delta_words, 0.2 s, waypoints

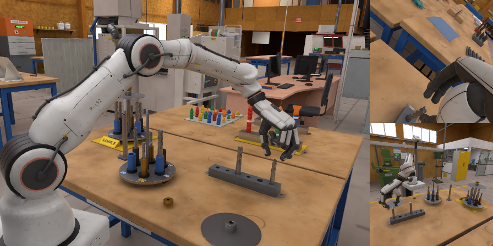R 332 380 971, 0 100 0, 88 0 -48, 34, tips 21 39 176, 34 94 178, 9 94 178, -14 57 94, -30 55 85. Base. Camera 539, 1 28 96, 100 -3 0

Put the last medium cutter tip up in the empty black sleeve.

R left 1 down 5 away 2 close 9t500504500i500495500m500495500r500499500l500500500 B500500500
